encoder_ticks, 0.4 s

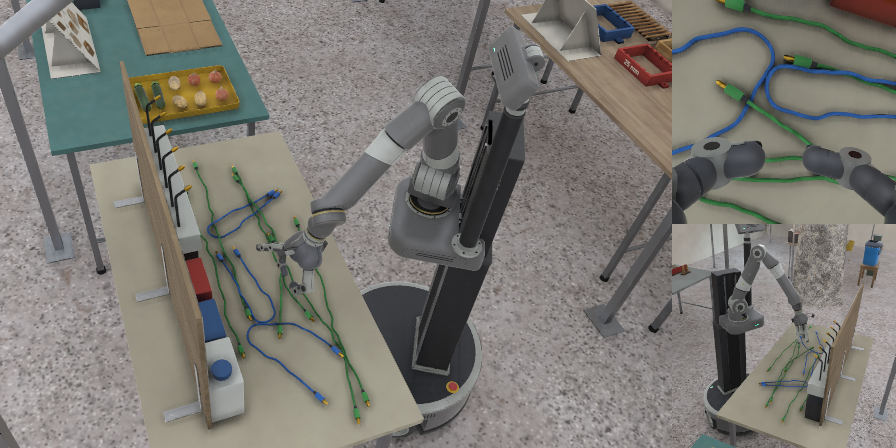R joints -76 18 -32 128 4 20 80, 426 340 939, 32 16 -93, 67 -74 10, 27, tips 0 -26 158, 30 125 157, 0 24 160, -30 123 159. Torso joints 742. Base. Camera 231 1498 2454, 5 -68 -73, -98 -17 9
1183,2251,1679,3507,2097,2271,2957,27,0,-26,158,30,125,157,0,24,160,-30,123,159,742,0,0,2048

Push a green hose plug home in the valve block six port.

1104,2320,1594,3465,2102,2329,3111,27,0,-26,158,30,124,157,0,24,161,-30,125,157,742,0,0,2048
